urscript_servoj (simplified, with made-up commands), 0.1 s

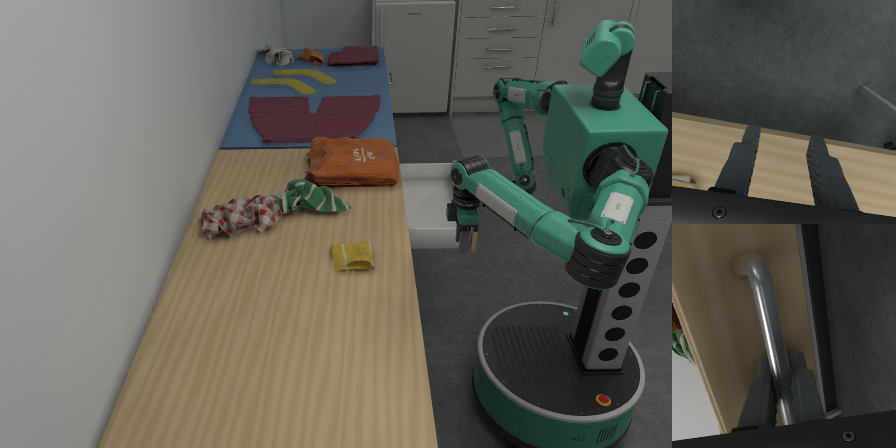R joints 38 73 -125 129 -62 -81 37, 303 -352 697, 91 -1 -40, -40 0 -91, 12. L joints 103 64 -95 125 -82 91 -118, 461 283 984, 1 -1 -100, -1 100 -1, 38. Torso joints 576. Base. Camera 733 1521 1896, 3 -82 -57, -100 -2 -3
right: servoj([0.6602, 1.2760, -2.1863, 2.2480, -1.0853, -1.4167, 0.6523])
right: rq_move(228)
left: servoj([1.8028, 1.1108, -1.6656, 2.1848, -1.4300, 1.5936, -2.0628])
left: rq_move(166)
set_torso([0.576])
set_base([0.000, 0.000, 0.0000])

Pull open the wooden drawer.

right: servoj([0.5980, 1.2880, -2.1474, 2.2555, -1.1063, -1.4171, 0.6445])
right: rq_move(255)
left: servoj([1.8024, 1.1122, -1.6659, 2.1867, -1.4311, 1.5928, -2.0622])
set_base([0.000, 0.000, 0.0006])
